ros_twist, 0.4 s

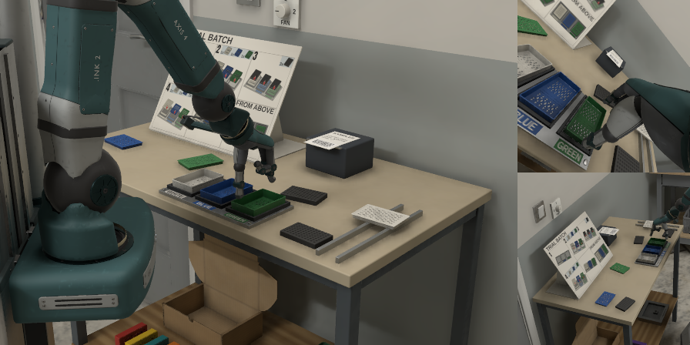R 346 289 66, 5 5 -100, 73 68 7, 55, tips 16 -1 125, 15 93 127, 6 44 74. Base. Camera 248 -1015 581, 7 93 -35, 100 -8 0

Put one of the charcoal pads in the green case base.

twist: {linear: {x: 0.111, y: -0.153, z: 0.000}, angular: {x: -0.27, y: -0.18, z: -0.03}}
gripper: {position: 0.049}
thumb: {thumb_x: 0.000, thumb_y: 0.016, thumb_z: -0.001}
index: {index_x: 0.000, index_y: -0.010, index_z: -0.001}
middle: {middle_x: 0.000, middle_y: 0.000, middle_z: 0.000}
cmd_vel: {linear: {x: 0.000, y: 0.000}, angular: {z: 0.000}}
